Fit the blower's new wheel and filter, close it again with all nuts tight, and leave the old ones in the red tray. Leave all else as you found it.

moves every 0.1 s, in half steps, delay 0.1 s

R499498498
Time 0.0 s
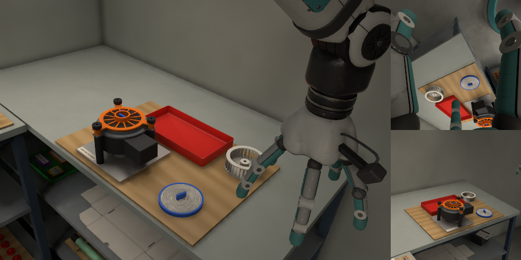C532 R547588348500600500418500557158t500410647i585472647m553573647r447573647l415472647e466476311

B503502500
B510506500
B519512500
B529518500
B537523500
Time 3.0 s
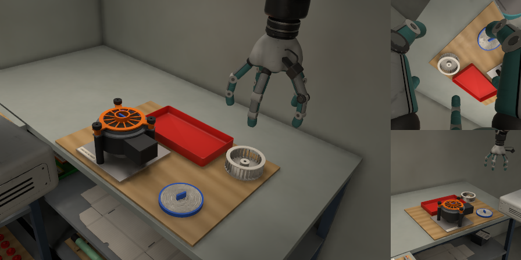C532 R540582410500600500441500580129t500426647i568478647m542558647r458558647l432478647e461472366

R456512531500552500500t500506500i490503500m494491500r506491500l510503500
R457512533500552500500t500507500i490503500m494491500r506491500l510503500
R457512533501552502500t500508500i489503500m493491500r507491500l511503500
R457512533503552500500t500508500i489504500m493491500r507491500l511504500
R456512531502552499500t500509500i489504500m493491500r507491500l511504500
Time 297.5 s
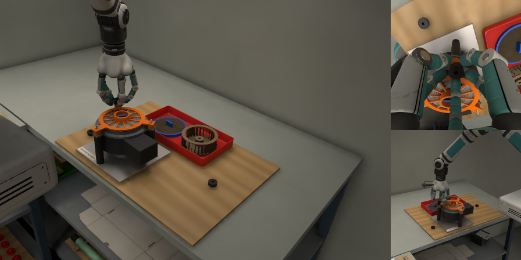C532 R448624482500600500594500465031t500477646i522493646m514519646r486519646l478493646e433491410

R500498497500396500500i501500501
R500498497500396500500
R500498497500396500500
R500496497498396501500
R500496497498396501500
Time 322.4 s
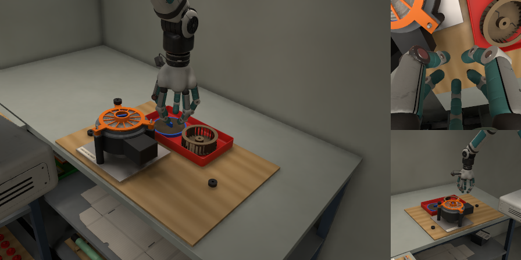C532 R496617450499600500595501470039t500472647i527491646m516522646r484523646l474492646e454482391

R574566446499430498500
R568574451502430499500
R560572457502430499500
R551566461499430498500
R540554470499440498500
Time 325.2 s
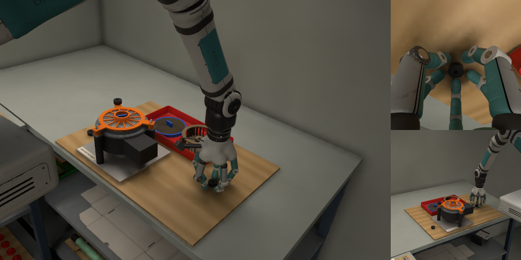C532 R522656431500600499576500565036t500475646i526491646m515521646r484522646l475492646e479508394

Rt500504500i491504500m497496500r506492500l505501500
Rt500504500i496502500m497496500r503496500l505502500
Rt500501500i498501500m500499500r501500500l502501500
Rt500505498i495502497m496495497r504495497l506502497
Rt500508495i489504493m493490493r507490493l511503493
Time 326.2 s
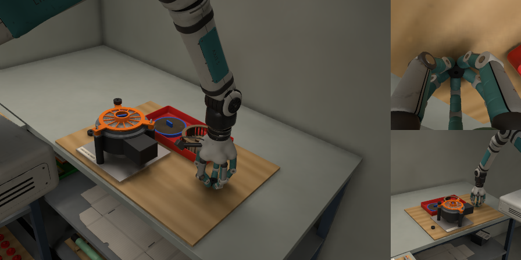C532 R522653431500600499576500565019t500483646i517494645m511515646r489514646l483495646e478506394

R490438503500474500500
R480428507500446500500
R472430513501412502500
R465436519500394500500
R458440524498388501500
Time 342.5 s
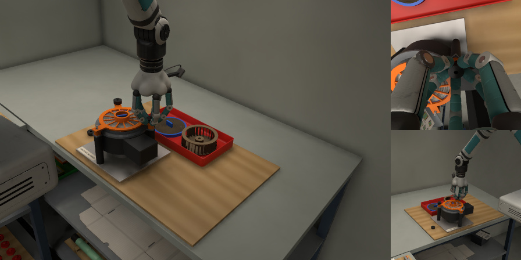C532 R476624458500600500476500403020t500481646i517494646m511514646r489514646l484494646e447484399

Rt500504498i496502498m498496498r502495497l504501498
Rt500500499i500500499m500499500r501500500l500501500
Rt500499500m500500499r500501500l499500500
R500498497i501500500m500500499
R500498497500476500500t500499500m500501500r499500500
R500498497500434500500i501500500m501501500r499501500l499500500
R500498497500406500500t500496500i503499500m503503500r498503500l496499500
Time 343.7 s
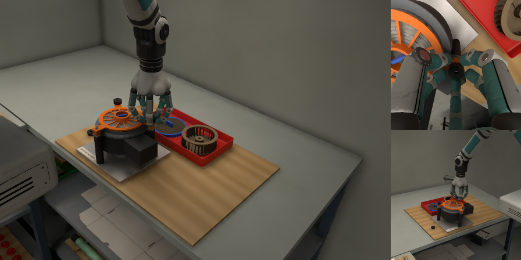C532 R476624458500600500569500428031t500476646i522493646m514519646r486518647l478492646e447484399

R500496497500396500500r499501500
R500496497500396500500
R500498497500396500500
R500498497500396500500
R500498497500396500500
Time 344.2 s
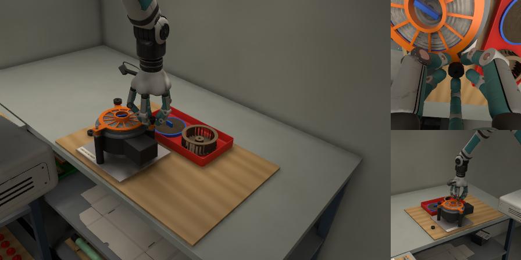C532 R476624458500600500597500526033t500475646i524493646m515520646r485520647l477492646e447484399

R500498497500396500500
R500498497500396500500
R502498499500396500500
R502498499500396500500
R500498497500396500500
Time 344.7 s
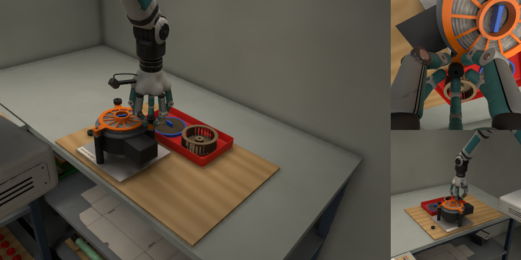C532 R476624458500600500542500591034t500475646i524493646m515520646r485520647l477492646e447484399

R500498497500396500500
R500498497500396500500
R500498497500396500500
R500498497500396500500
R500498497500396500500
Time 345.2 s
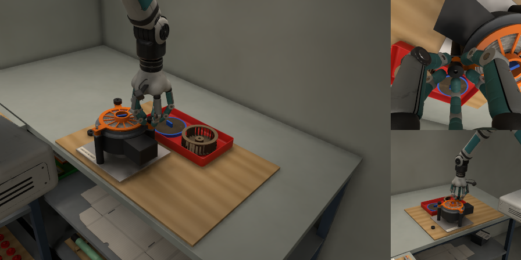C532 R476624458500600500440500580034t500475646i524493646m515520646r485520647l477492646e447484398

R500498497500396500500
R500498497500396500500
R500498497500396500500
R500498497500396500500
R500496497500396500500
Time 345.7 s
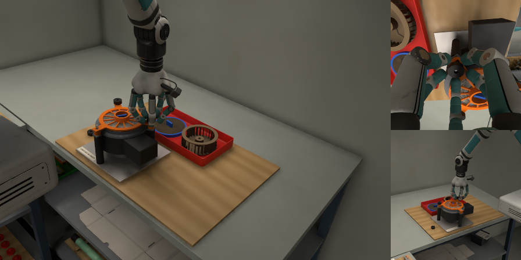C532 R476624458500600500400500505034t500475646i524493646m515520646r485520647l477492646e447484399

R500496497500396500500
R500498497500396500500
R499498496500422500500
R501498494500464500500
R502498496
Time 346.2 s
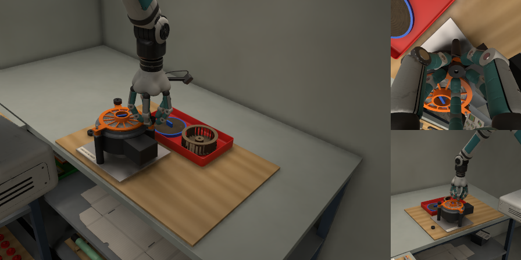C532 R476624458500600500434500425034t500475646i524493646m515520646r485520647l477492646e447484399

hold
Ri501499501m500501501r501500500
Rt500503501i497500501m498498501r503497500l503501501
Rt500504500i496501500m497497500r503496499l504501500
R500498497501502502500t500505500i495502500m497495500r503495500l505502500
Rt500505500i495502500m497495500r503496500l505502500
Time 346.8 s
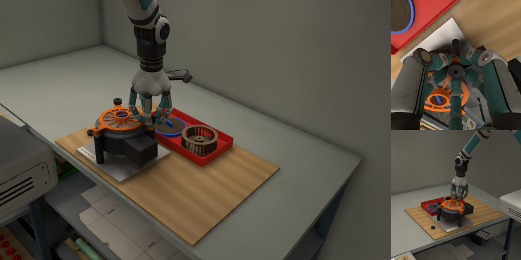C532 R477624458500600500436500423027t500478647i521493647m513518647r488517646l480493647e447484398

R500498497500512500500t500505500i495502500m497496500r503496500l505502500
R500498497500526500500t500501499i497501498m498498498r502498498l503501498
R500498497500552500500t500504497i493502495m495494495r504494495l508502495
R500500497500582500500t500506496i490503494m493491494r505491494l510503494
R500498497500600500500t500507496m493492494l511503494
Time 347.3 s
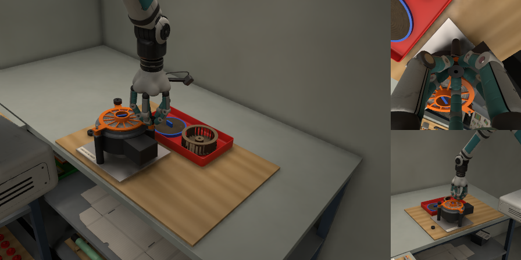C532 R476624458500600500417500445021t500482646i518494646m512515646r490515646l482495646e447484399

R500496497500606500500t500507496i489504494m492491493r506490494l512503493
R500496497500608500500t500508495i488505493m490490492r507489493l514504492
R500496497500606500500
R500496497500606500500
R500496497500606500500m491490493
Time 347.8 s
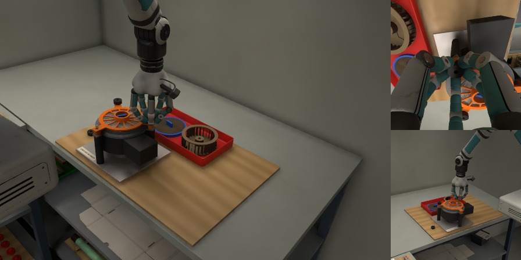C532 R477624458500600500405500530019t500482645i517495646m511514646r490514646l483494646e447484398

R500496497500606500500t500508496i488504493
R500496497500608500500
R500496497500608500500
R500496497500606500500
R500496497500606500500
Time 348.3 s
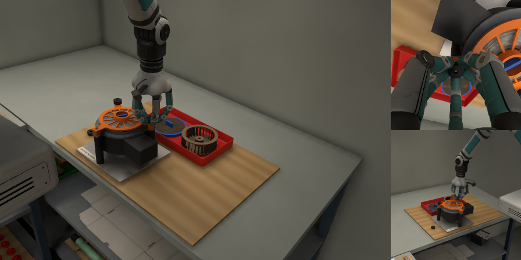C532 R477624458500600500483500599019t500482645i517495646m511514646r490514646l483494646e447484399

R500496497500606500500
R500496497500606500500
R500496497500608500500
R500496497500608500500
R500496497500606500500
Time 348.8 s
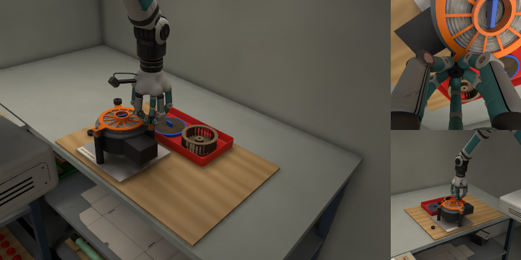C532 R477624458500600499574500568019t500482645i517495646m511514646r490514646l483494646e447484399

R500496497502606499500
R500496497502606499500i488503493m490491493l514504492
R500496497501606502500
R500496497501606502500
R500496497500608500500
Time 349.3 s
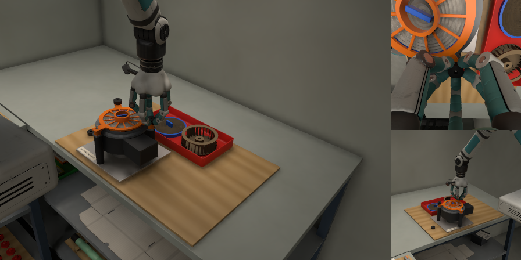C532 R477624458500600500597500476019t500482645i517495645m511514646r490514646l483494646e447484399

R500496497500608500500
R500496497502606499500
R500496497502606499500
R500496497500606500500
R500496497500606500500
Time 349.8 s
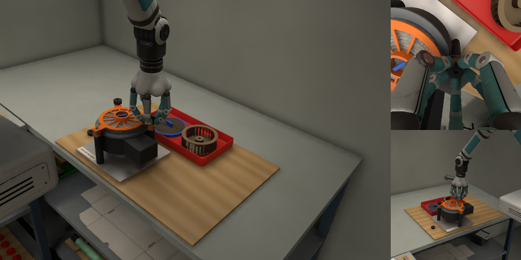C532 R477625458500600500541500409019t500482645i517495645m511514646r490514646l483494646e447484399

R500496497500600500500
R500496497500564500500
hold
Rt500507497i490502495m491493494r506491494l512503493
Rt500505498i492501497m493495496r505493496l510503495
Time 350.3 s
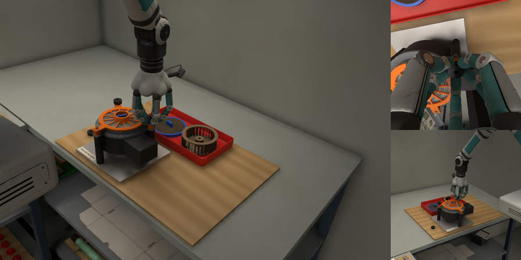C532 R477625458500600500475499403020t500482646i517494646m511515646r490514646l483494646e447484399

hold
Ri492502496
hold
R500496497
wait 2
Rt500503499i496501498m496497498r502496498l505502498
Rt500501500i499500500m500499500r500499500l501500500
Rt500499500i501500500m500501500r500501500l499500500
R500496497502492499500m500501500r500501500
R500498497500454500500t500499499i501500499m500501499r500501499l499500499
R500498497500414500500t500499499m501501499r499501499
R500498497500396500500t500496500i503498500m502503500r498503500l497499500
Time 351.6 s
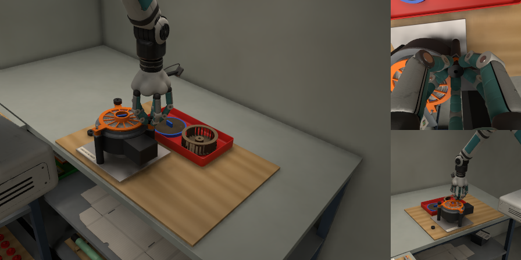C532 R477624458500600500499500400024t500480646i520494646m512516646r488516646l481494646e447484399

R500498497500392500500t500497500i503498500r498503500
R500498497500392500500l497499500
R500498497501392502500t500499500m501501500r499502500l498499500
R500498497501392502500t500499500m501501500
R502498496500394500500t500498501i501500501
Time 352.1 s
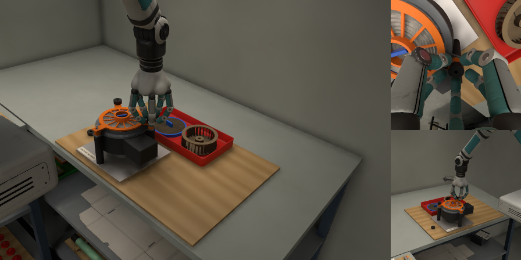C532 R476624458500600500578500437031t500477646i522493646m514519646r486519646l477493646e447484399

R502498496500394500500t500499501
R500498497500392500500
R500498497500392500500
R500498497500394500500r500501501
R500498497500396500500
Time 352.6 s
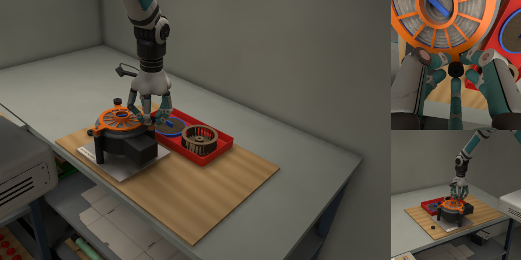C532 R477624458500600500595500532033t500475647i524492647m514520646r486520646l477492646e447484398

R500498497500398500500
R500498497500398500500
R500498497500398500500
R500498497500396500500
R500500497500396500500
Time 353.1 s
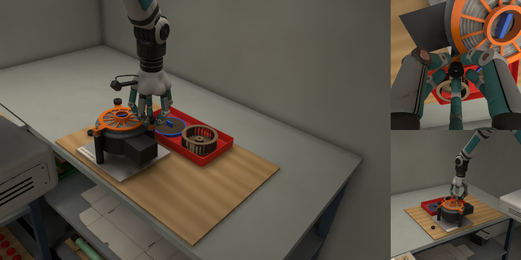C532 R477624458500600500528500596033t500475647i524492647m514520646r486521647l477492646e447484398

R500500497500398500500
R500498497500398500500
R500498497500398500500
R500498497500398500500
R500498497500420500500
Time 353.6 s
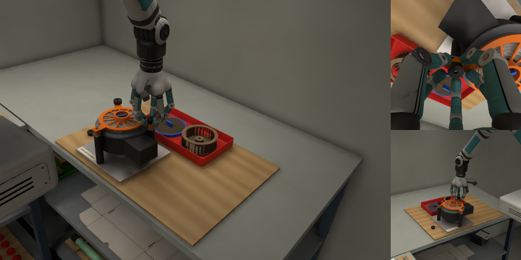C532 R477624458500600500430500572033t500475647i524492647m514520646r486521647l477492646e447484399

R500498497500460500500
hold
hold
hold
hold
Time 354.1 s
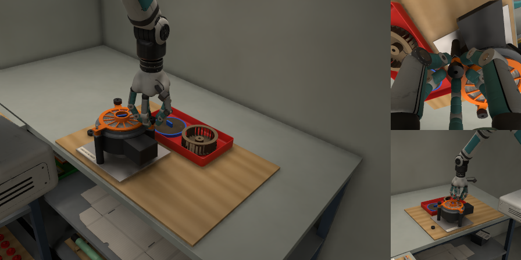C532 R477624458500600500413500550033t500475647i524492647m514520646r486521647l477492646e447484399

hold
hold
R500500497
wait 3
Rt500504500i496501500m499498501r502496500l503501501
Rt500505500i495502500m498497501r503495500l504501501
Rt500505500i494502500m497497500r503495500l505502500
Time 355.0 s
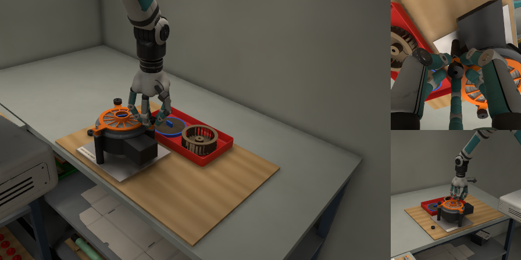C532 R476625458500600500414500550029t500478647i521493647m514518647r487518647l478493647e447484399

R500498497500504500500t500505500i494502500m497496500r504495500l506502500
R500498497500518500500t500501499i498501499r501498499l503501499
R500498497500534500500t500506497i492502495m495494496r505492495l508503495
R500500497502564499500t500511493i485505490m491488491r509486490l515505490
R500498497502590499500t500515491i480507487m488484487r512482486l520506487
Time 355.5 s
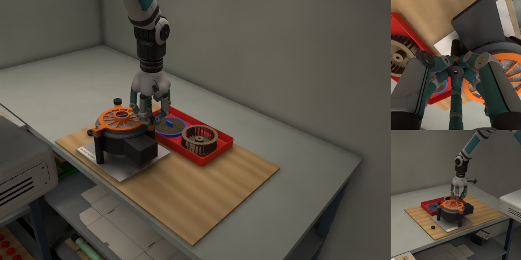C532 R477625458500600500425500566021t500481646i517494646m511515646r490515647l483495646e447484399

R500496497500602500500t500514492m489486489r511482487
R500496497501606502500i482508489r510482488l519504489
R500496497500606500500i483509489
R500496497500606500500i484513489m489487490r508481488l519503489
R500496497502606499500
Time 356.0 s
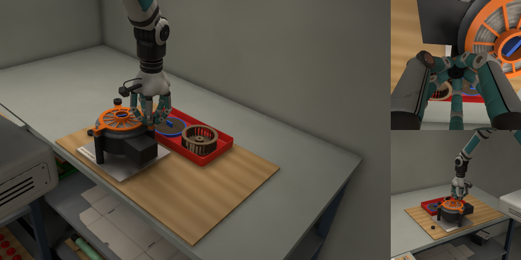C532 R476625458500600499510501599019t500482645i514491645m511514645r491516646l483496646e447484399

R500496497502606499500i485513489r508480488l519503489
R500496497500604500500
R500496497501604502500i485514489r508480488l520502489
R500496497500606500500
R500496497500606500500
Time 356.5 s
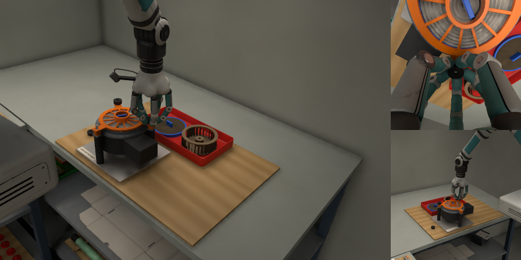C532 R476625458500600500588500547019t500482645i515492645m511514645r491516646l483495646e447484399

R500496497502606499500i486515489r507479487
R500496497502606499500
R500496497500606500500
R500496497500594500500i486517489m488487490r506478487l520500488
R500496497500574500500
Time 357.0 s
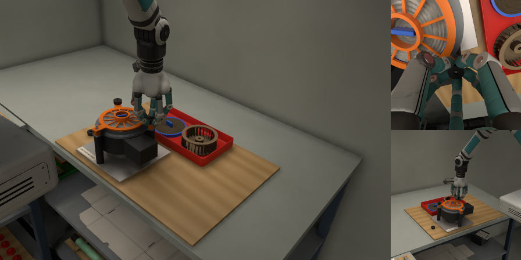C532 R476625458500600499589500454019t500483645i515492645m511514645r491516646l483496646e447484399

R500496497502562499500
R500496497502558499500i486518488m487487489r505478487l520499489
R500496497500556500500
R500496497500556500500t500512493i486519488m486488489r505477487l520498489
R502496496500548500500m484489489r508481488l520495489
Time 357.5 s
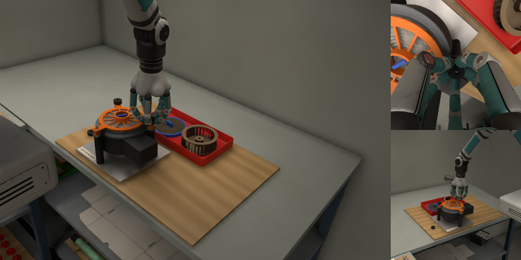C532 R476625458500600499546500411019t500484645i515491646m514512645r488512645l484498645e447484399

R502496496500534500500t500511494m481490489r509482488l520493489
R502496496500524500500r511484488
R502496496500520500500
R502496496500520500500r512484489l521494489
R502496496500520500500
